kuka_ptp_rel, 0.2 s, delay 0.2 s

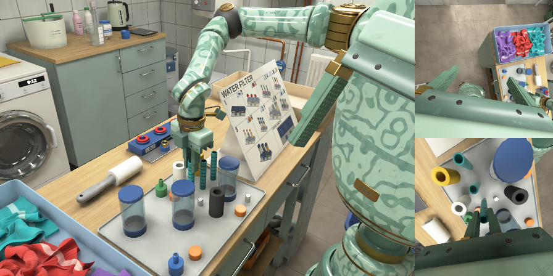R joints 92 57 -113 106 -121 80 8, 422 -305 118, -1 -1 -100, -35 94 -1, 18. L joints 123 46 -93 113 127 -103 109, 467 177 442, 41 -7 -91, 13 -98 13, 110. Torso joints 419. Base. Camera 670 315 598, -37 -78 -51, -91 41 3

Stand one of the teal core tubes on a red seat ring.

R: PTP_REL {A1 4.01, A2 6.12, A3 -0.29, A4 0.90, A5 0.67, A6 3.93, A7 -7.48}
R: GRIP(12.8)
